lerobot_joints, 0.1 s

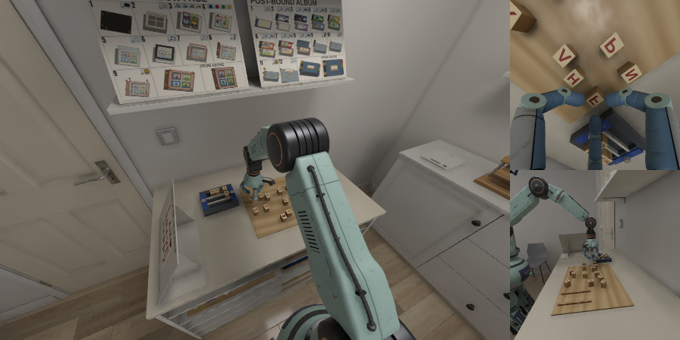R joints 4 43 85 1 47 -112, 571 -34 69, 0 1 -100, -30 96 1, 33, tips 0 -25 133, 21 12 132, -21 12 132. Torso joints 311. Base. Camera 47 177 722, 70 -29 -65, -39 -92 0
{"j1.pos": 3.6, "j2.pos": 43.5, "j3.pos": 84.7, "j4.pos": 1.3, "j5.pos": 46.8, "j6.pos": -111.7, "grip.pos": 23, "thumb_x.pos": 0.0, "thumb_y.pos": -24.7, "thumb_z.pos": 132.8, "index_x.pos": 21.0, "index_y.pos": 12.0, "index_z.pos": 132.4, "middle_x.pos": -21.2, "middle_y.pos": 12.5, "middle_z.pos": 132.4, "t1.pos": 311.3, "forward.pos": 0.0, "left.pos": 0.0, "turn_left.pos": 0.0}

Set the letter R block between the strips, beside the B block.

{"j1.pos": 9.0, "j2.pos": 39.8, "j3.pos": 92.6, "j4.pos": 1.7, "j5.pos": 43.1, "j6.pos": -95.3, "grip.pos": 23, "thumb_x.pos": 0.0, "thumb_y.pos": -24.7, "thumb_z.pos": 132.9, "index_x.pos": 21.0, "index_y.pos": 12.1, "index_z.pos": 132.4, "middle_x.pos": -21.3, "middle_y.pos": 12.6, "middle_z.pos": 132.4, "t1.pos": 311.3, "forward.pos": -0.1, "left.pos": 0.0, "turn_left.pos": 0.0}
